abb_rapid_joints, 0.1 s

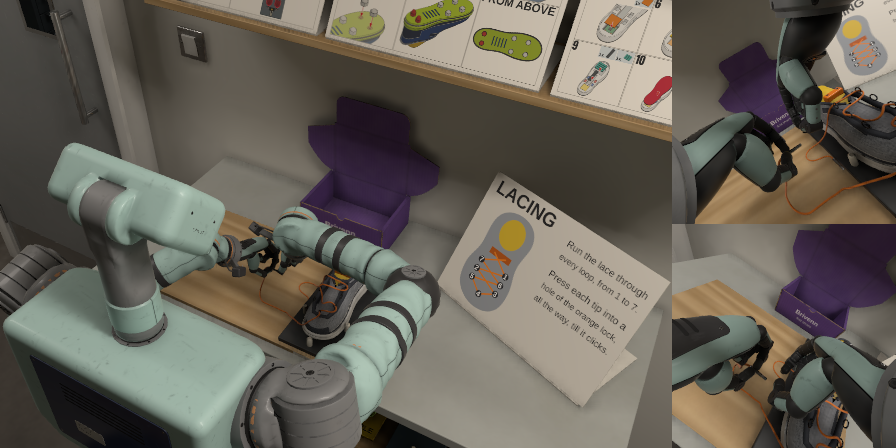R joints 78 19 -79 82 76 -74 112, 476 105 133, -22 30 -93, 97 3 -23, 3, tips 15 28 90, 15 51 92, 5 37 62. L joints 16 30 -24 116 38 -72 64, 474 140 118, 21 -33 -92, -97 4 -24, 0, tips 14 -33 90, 16 -44 92, 6 -38 53. Torso joints 357. Base. Camera -366 -492 1150, 66 37 -65, 49 -87 0
T_ROB_R: MoveAbsJ [78.1,18.9,-78.9,81.9,75.8,-73.7,112.3], vmax, fine, tool0;
T_ROB_R: g_MoveTo 3.0;
T_ROB_R: Set_thumb [14.9,28.1,90.1];
T_ROB_R: Set_index [15.4,50.8,91.6];
T_ROB_R: Set_middle [4.9,36.6,61.9];
T_ROB_L: MoveAbsJ [15.9,30.4,-24.1,116.5,38.3,-72.4,63.9], vmax, fine, tool0;
T_ROB_L: g_MoveTo 0.0;
T_ROB_L: Set_thumb [14.4,-32.6,90.0];
T_ROB_L: Set_index [16.2,-43.5,91.6];
T_ROB_L: Set_middle [5.6,-37.6,53.1];
Set_torso [357.4];
Set_base [0.0,0.0,0.0];

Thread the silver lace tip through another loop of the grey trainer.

T_ROB_R: MoveAbsJ [77.4,22.4,-77.2,83.7,76.5,-71.9,110.3], vmax, fine, tool0;
T_ROB_R: Set_thumb [14.8,27.9,90.1];
T_ROB_R: Set_index [15.4,50.7,91.5];
T_ROB_R: Set_middle [4.8,36.7,62.2];
T_ROB_L: MoveAbsJ [14.7,29.2,-23.6,116.6,36.8,-71.2,65.1], vmax, fine, tool0;
T_ROB_L: Set_thumb [15.9,-42.3,84.5];
T_ROB_L: Set_index [17.8,-34.4,85.0];
T_ROB_L: Set_middle [5.7,-37.6,53.0];
Set_base [0.0,-0.1,0.0];
